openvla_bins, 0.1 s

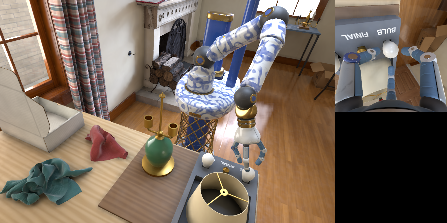R 301 193 756, 14 96 24, 54 13 -83, 55, tips 0 -36 147, 30 17 146, -30 17 146. Base. Camera 704, 7 -81 -58

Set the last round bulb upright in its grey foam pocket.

126 111 126 115 128 130 153 128 124 128 132 130 128 124 130 128 128 128 128
